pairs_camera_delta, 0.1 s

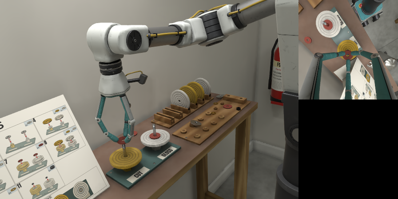R -78 112 770, 11 91 39, -33 40 -85, 24, tips 0 -19 198, 15 8 199, -16 10 198. Base. Camera 515, -10 -91 -39

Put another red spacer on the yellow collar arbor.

position x=-1 y=+1 z=+0 grip=-15 thumb thumb_x=+0 thumb_y=+4 thumb_z=-1 index index_x=-7 index_y=-4 index_z=-2 middle middle_x=+7 middle_y=-4 middle_z=-2
